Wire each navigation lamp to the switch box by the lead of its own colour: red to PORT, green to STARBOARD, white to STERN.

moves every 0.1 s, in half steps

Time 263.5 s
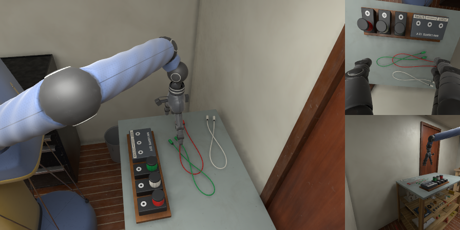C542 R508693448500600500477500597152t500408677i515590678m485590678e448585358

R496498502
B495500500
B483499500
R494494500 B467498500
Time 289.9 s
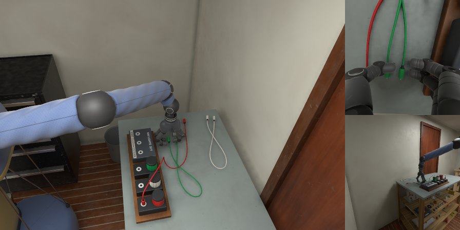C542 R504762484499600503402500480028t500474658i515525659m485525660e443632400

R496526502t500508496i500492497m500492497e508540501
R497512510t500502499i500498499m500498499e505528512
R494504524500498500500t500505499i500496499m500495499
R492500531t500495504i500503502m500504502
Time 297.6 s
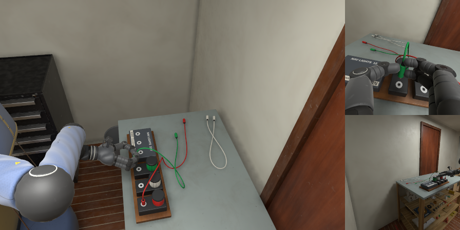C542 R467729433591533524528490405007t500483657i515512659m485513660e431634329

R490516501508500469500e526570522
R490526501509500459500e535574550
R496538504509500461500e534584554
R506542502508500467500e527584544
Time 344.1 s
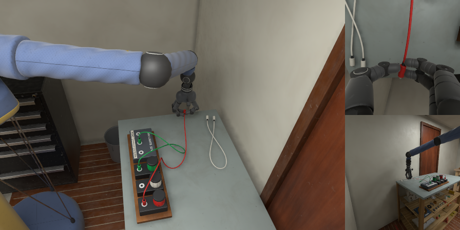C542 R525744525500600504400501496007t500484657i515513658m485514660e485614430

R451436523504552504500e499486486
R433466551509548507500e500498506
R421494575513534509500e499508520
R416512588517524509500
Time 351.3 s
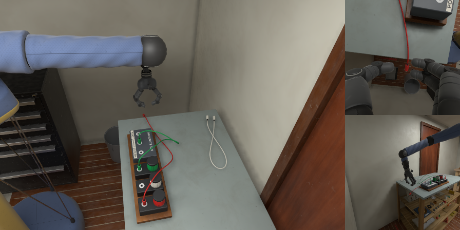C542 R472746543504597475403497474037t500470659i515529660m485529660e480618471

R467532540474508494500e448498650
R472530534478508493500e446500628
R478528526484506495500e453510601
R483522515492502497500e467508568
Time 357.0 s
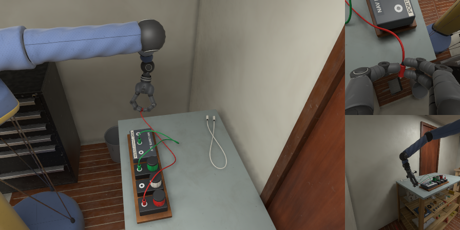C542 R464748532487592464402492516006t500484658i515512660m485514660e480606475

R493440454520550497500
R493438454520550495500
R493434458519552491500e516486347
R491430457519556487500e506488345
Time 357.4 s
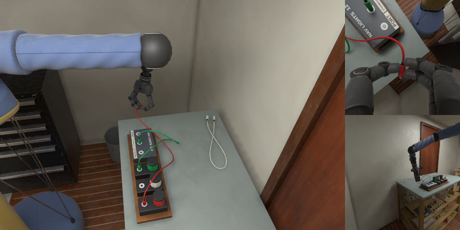C542 R463734522483598487416492554006t500484658i515512660m485514660e485603441

R489424457519562485500e496492346
R489424455515568485500e488498358
R491424458509570485500e486498387
R493432462503576492500e484500413
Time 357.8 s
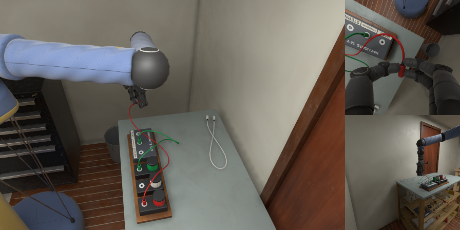C542 R461718514492600504452493587006t500484658i515512660m485514660e483601412

R494444468498580502500e487502429
R498458470495578514500e488508437
R500470474496576524500e486510437
R500482476500572530500
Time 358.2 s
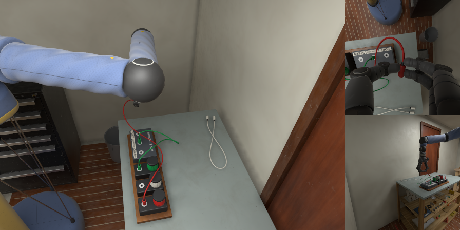C542 R461711508483598508508493599006t500484658i515512660m485514660e480602397

R501490478506568534500
R501496478510564535500
R503498480516560533500
R503502484520558531500
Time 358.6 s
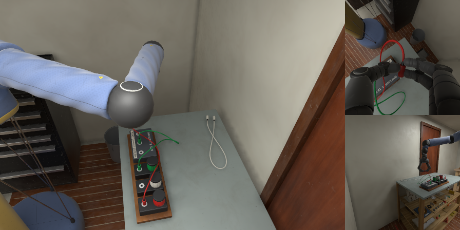C542 R462710504468591528553493584006t500484658i515512660m485514660e473607378

R501504486524558528500
R499504488526558526500e430534384
R499506490528558522500
R500504494529558516500
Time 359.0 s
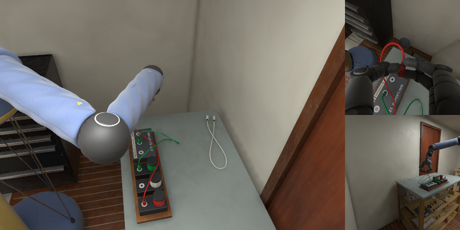C542 R463711503471577556584493553006t500484658i515512660m485514660e460614356

R498504496529558512500
R498502498529558508500e420540411
R496500502526560504500
R496500502522562501500
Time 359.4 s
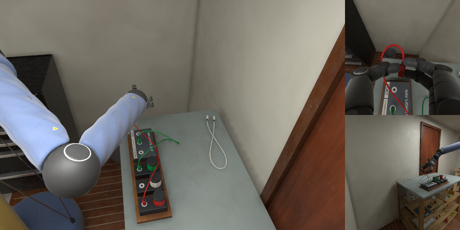C542 R464712503496564577599492512006t500484658i515512660m485514660e445621338

R492502505520560499500e442544450
R490506503518560497500e452554465
R488508503518560495500e467554480
R486508499512546493500e498518502
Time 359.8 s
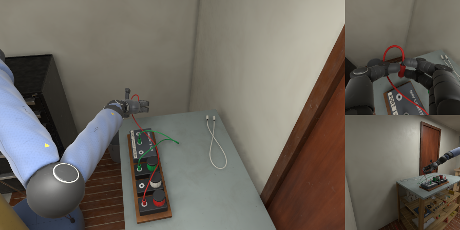C542 R463713504526555579596492473006t500484658i515512660m485514660e436630331

R488508497508528495500e532472522
R492506497504516496500e555440540
R492508497504514496500e568432556
R492506499504514496500e571442567
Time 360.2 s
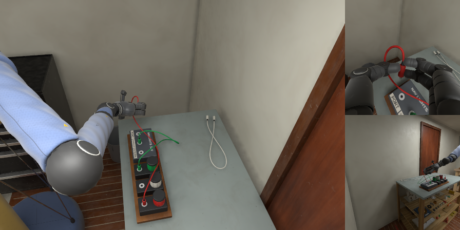C542 R462715503541551576590492457006t500484658i515512660m485514660e447620339

R490508499504514498500e567456572
R490506499504514498500e563472576
R490504497504516496500e560480580
R490504497502514496500e551490573
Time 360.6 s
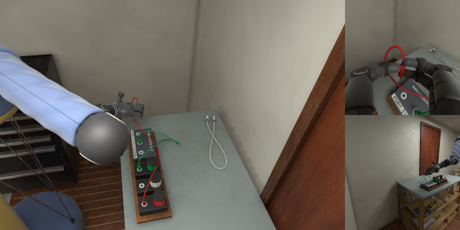C542 R461716502549549572585492448006t500484658i515512660m485514660e460613355

R492504499502510496500e540498561
R494502498502508496500e532500552
R494502496502506496500
R492504495502508498500
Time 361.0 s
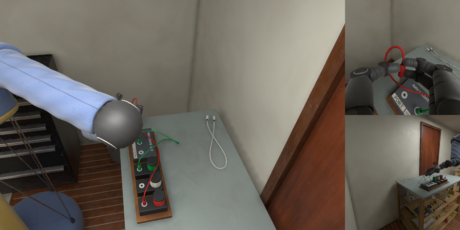C542 R460717502553547570582491444006t500484658i515512660m485514660e467613366

R492504497502508498500
R492502499502506498500
R494502496502506498500
R492504495502508498500
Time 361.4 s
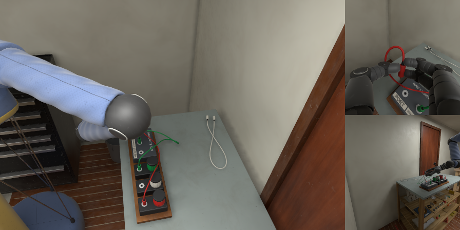C542 R460719501557546569580492440006t500484658i515512660m485514660e472615376

R492504497502508496500
R494502498502506496500
R494502498502506498500e512520535
R492502497502508498500e510526535
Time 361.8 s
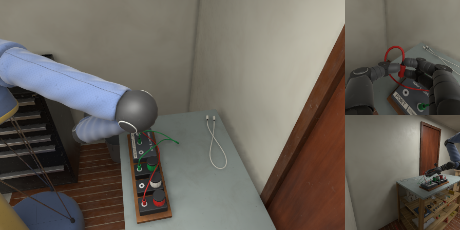C542 R459720500560544567577491436006t500484658i515512660m485514660e476620386

R492504495502508498500e508528534
R492502497502506498500e503524520
R492502499502504498500e496524500
R492502499502504498500e493524488
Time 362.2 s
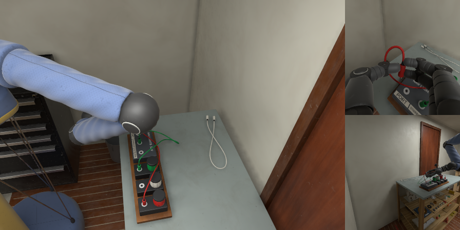C542 R458721500563543565574491434006t500484658i515512660m485514660e477626391

R494500496502504498500e491522485
R496498496502504498500e493514484
Re493504478
hold
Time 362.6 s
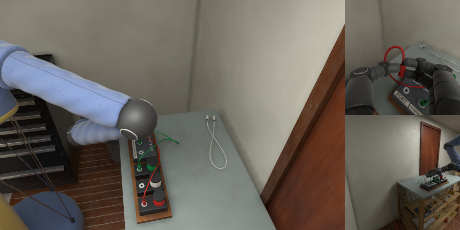C542 R458721499565542564573491432006t500484658i515512660m485514660e475630389

Re493498478
hold
Re493496478
hold
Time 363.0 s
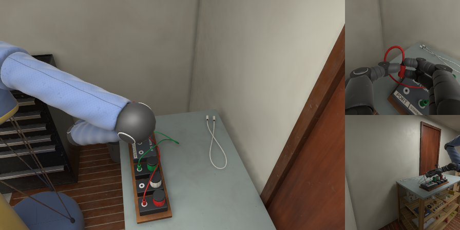C542 R458721499565542564573491432006t500484658i515512660m485514660e474632387

Re492494476
hold
hold
Re495494484
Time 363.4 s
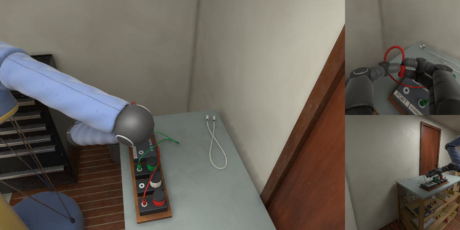C542 R458721499565542564573491432006t500484658i515512660m485514660e473632385

hold
Re493494478
hold
Re495492482
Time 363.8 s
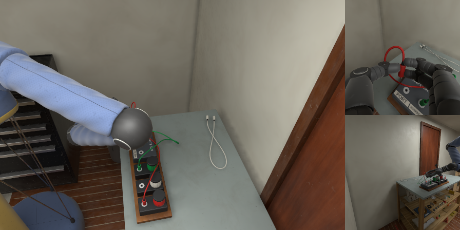C542 R458721499565542564573491432006t500484658i515512660m485514660e472633382

hold
Re495494484
hold
Re495492482
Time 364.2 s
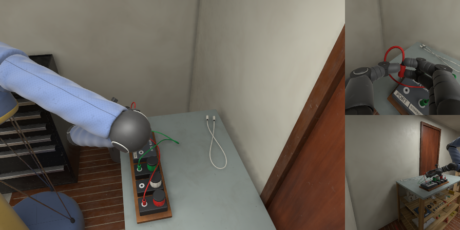C542 R458721499565542564573491432006t500484658i515512660m485514660e471634380

R496496500
Re495494484
hold
Re495494486
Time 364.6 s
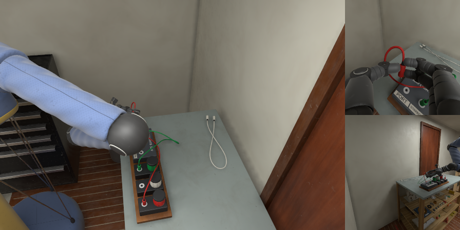C542 R458721499565542564573491432006t500484658i515512660m485514660e470634378

hold
Re495494486
R496496500
Re495492484
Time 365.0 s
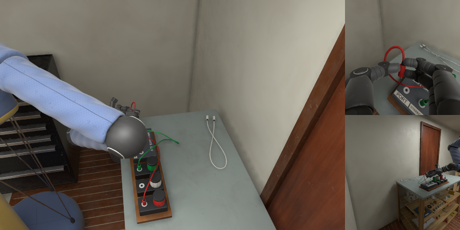C542 R458721499565542564573491432006t500484658i515512660m485514660e469635376

hold
Re495492484
hold
hold
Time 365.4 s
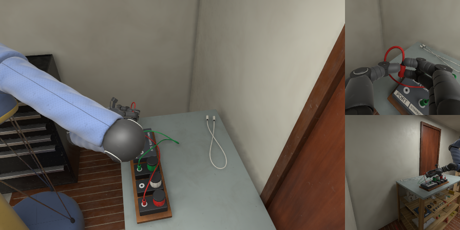C542 R458721499565542564573491432006t500484658i515512660m485514660e467636374

Re497492488
hold
Re497492488
Re495494486
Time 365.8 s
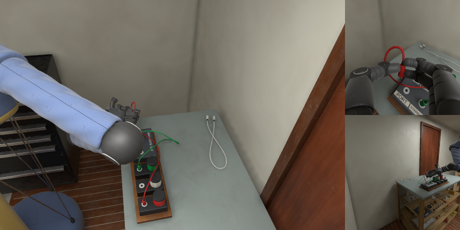C542 R458721499565542564573491432006t500484658i515512660m485514660e466637372

hold
Re497492488
hold
Re495492486
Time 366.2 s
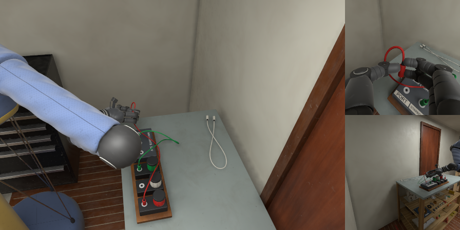C542 R458721499565542564573491432006t500484658i515512660m485514660e465638370

hold
Re495492486
Re493496484
hold
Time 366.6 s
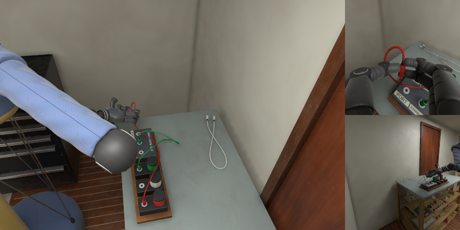C542 R458721499565542564573491432006t500484658i515512660m485514660e463639367

Re497492488
Re493494484
Re493494484
Re495492486
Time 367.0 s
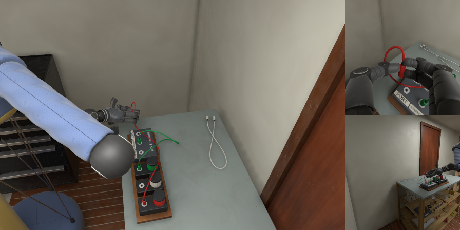C542 R458721499565542564573491432006t500484658i515512660m485514660e460641364

Re493496486
Re493494484
Re493494484
Re491496483
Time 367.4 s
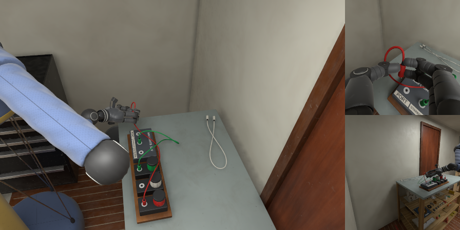C542 R458721499565542564573491432006t500484658i515512660m485514660e458643360

Re491496483
Re491496483
Re487500481
Re487500481
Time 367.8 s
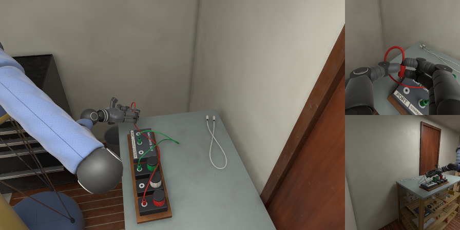C542 R458721499565542564573491432006t500484658i515512660m485514660e453646355

Re485500479
Re483502479
Re480504477
Re480502477
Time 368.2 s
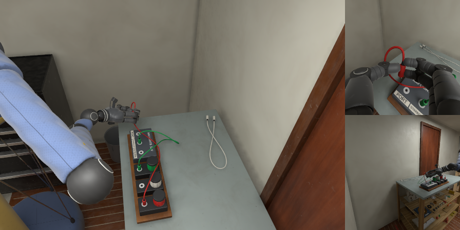C542 R458721499565542564573491432006t500484658i515512660m485514660e447650350

Re478504475
Re476506476
Re472510474
Re470510474
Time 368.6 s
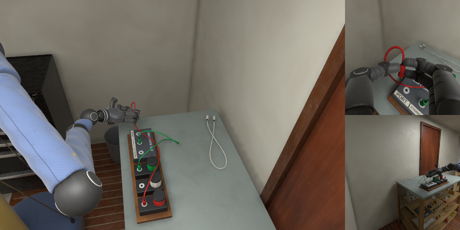C542 R458721499565542564573491432006t500484658i515512660m485514660e440655344

Re468512474
Re468512474
Re466514476
Re462516476
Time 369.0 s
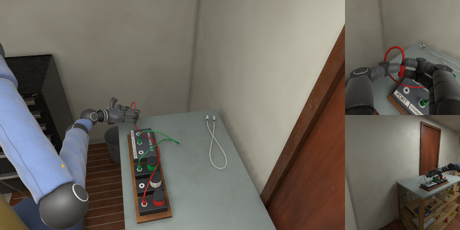C542 R458721499565542564573491432006t500484658i515512660m485514660e431662339

R494504496502506498500
R489514489506514494500e423586495
R483520487507520491500e412608508
R483522487507522491500e401612517
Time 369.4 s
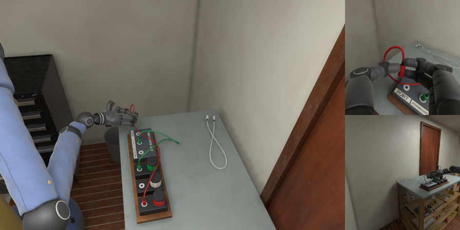C542 R456724497573537558565491424006t500484658i515512660m485514660e414679338

R485524487507522491500e389610521
R489526487507524487500e382608528
R491528487507524485500
R493530486507526485500
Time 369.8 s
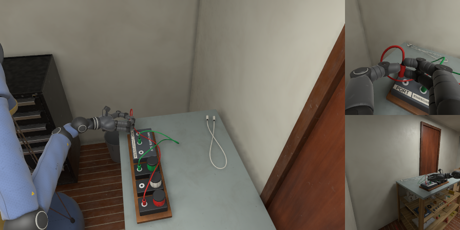C542 R455730493584527546550490414006t500484658i515512660m485514660e390703344

R497532486507528485500
R507534487509532479500
R517536491508532475500
R526530498508528475500e413574582
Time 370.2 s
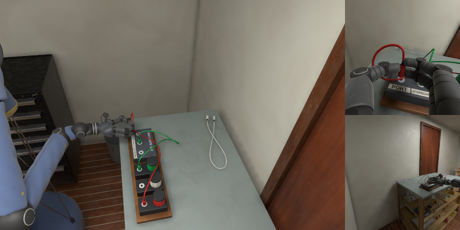C542 R457737490594514530531490406006t500484658i515512660m485514660e369720357

R528522502507524480500e417562576
R524512504503516486500e438544562
R518506505501510490500e461524541
Re469514522
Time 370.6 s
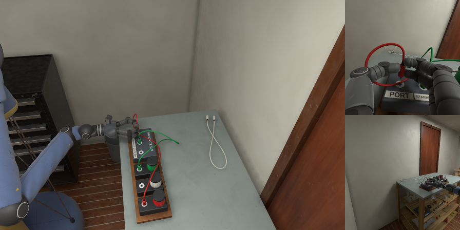C542 R463740491598502517517490402006t500484658i515512660m485514660e355730370

Re475506510
hold
hold
R500498500
